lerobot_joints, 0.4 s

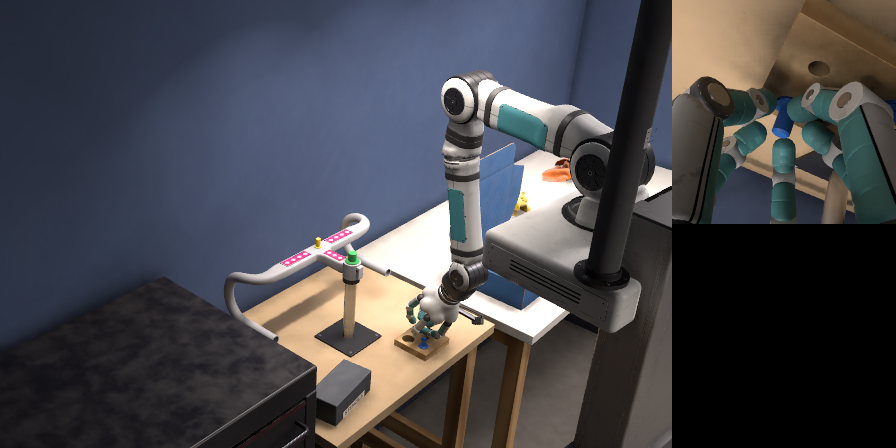R joints 4 80 113 1 -44 -72, 490 -29 39, 51 -4 -86, 33 93 15, 28, tips 0 -22 147, 17 -5 144, 13 17 146, -13 18 146, -20 -6 146. Torso joints 970. Base. Camera -636 1321 1251, 65 -60 -47, -66 -75 4
{"j1.pos": 3.7, "j2.pos": 80.4, "j3.pos": 112.8, "j4.pos": 0.7, "j5.pos": -44.4, "j6.pos": -72.2, "grip.pos": 18, "thumb_x.pos": 0.0, "thumb_y.pos": -22.0, "thumb_z.pos": 146.7, "index_x.pos": 16.7, "index_y.pos": -5.2, "index_z.pos": 144.2, "middle_x.pos": 12.8, "middle_y.pos": 17.4, "middle_z.pos": 146.2, "ring_x.pos": -12.9, "ring_y.pos": 17.7, "ring_z.pos": 146.5, "little_x.pos": -20.4, "little_y.pos": -6.3, "little_z.pos": 146.2, "t1.pos": 970.3, "forward.pos": 0.0, "left.pos": 0.0, "turn_left.pos": 0.0}

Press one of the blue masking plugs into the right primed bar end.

{"j1.pos": 3.7, "j2.pos": 80.5, "j3.pos": 112.7, "j4.pos": 0.7, "j5.pos": -44.5, "j6.pos": -72.2, "grip.pos": 9, "thumb_x.pos": 0.0, "thumb_y.pos": -13.4, "thumb_z.pos": 146.7, "index_x.pos": 14.1, "index_y.pos": -4.6, "index_z.pos": 146.7, "middle_x.pos": 9.0, "middle_y.pos": 11.7, "middle_z.pos": 146.3, "ring_x.pos": -8.1, "ring_y.pos": 11.2, "ring_z.pos": 146.7, "little_x.pos": -14.0, "little_y.pos": -4.7, "little_z.pos": 146.3, "t1.pos": 970.2, "forward.pos": 0.1, "left.pos": 0.0, "turn_left.pos": 0.0}
